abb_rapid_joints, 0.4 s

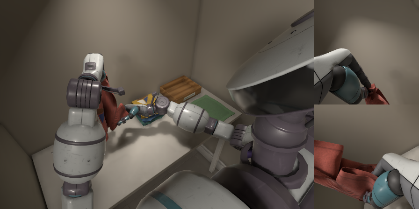R joints 35 25 -28 89 106 -47 28, 677 19 974, -28 96 4, 93 28 -23, 0, tips 15 49 152, 27 61 154, 9 56 79. L joints 48 20 -18 130 27 -73 16, 680 46 1269, 59 -30 -75, -66 34 -66, 0, tips 12 -53 150, 26 -66 154, 9 -56 78. Torso joints 539. Base. Camera 28 269 1701, 58 -45 -68, -62 -78 -2
T_ROB_R: MoveAbsJ [34.6,24.8,-28.1,89.1,105.9,-46.8,27.6], vmax, fine, tool0;
T_ROB_R: g_MoveTo 0.0;
T_ROB_R: Set_thumb [15.3,49.3,152.4];
T_ROB_R: Set_index [26.7,61.5,154.3];
T_ROB_R: Set_middle [8.8,56.1,78.8];
T_ROB_L: MoveAbsJ [48.2,20.4,-18.3,130.0,26.7,-72.5,15.7], vmax, fine, tool0;
T_ROB_L: g_MoveTo 0.0;
T_ROB_L: Set_thumb [11.8,-52.7,150.3];
T_ROB_L: Set_index [25.6,-66.2,154.3];
T_ROB_L: Set_middle [9.1,-55.5,78.4];
Set_torso [538.9];
Set_base [0.0,0.0,0.0];

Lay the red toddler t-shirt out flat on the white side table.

T_ROB_R: MoveAbsJ [38.0,23.3,-28.7,83.9,107.3,-48.1,25.8], vmax, fine, tool0;
T_ROB_R: g_MoveTo 0.3;
T_ROB_R: Set_thumb [24.5,73.8,142.9];
T_ROB_R: Set_index [29.9,37.3,142.6];
T_ROB_R: Set_middle [8.8,56.2,78.8];
T_ROB_L: MoveAbsJ [49.7,19.9,-18.5,125.6,27.4,-69.9,14.2], vmax, fine, tool0;
T_ROB_L: Set_thumb [23.3,-71.4,143.4];
T_ROB_L: Set_index [29.2,-44.4,144.3];
T_ROB_L: Set_middle [9.1,-55.6,78.3];
Set_base [-26.5,0.0,-0.1];
